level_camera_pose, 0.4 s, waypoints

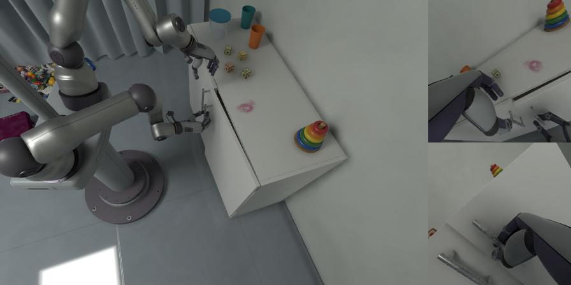R 20 882 641, 48 17 86, 87 0 -49, 7, tips 17 40 137, 23 63 138, 5 63 138, -13 66 134. L 9 647 677, 0 100 0, -89 0 -46, 53, tips 17 -16 137, 26 -86 138, 5 -87 138, -15 -87 134. Camera 1551, 7 88 47, 100 -8 0
R505721410548517586587500451007t500500500i500500500m500500500r500500500 L502662419500600500411500454053t500500500i500500500m500500500r500500500

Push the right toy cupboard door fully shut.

R511721412556518581582501443006r500497499 L502662419500600500411500454054t500500499
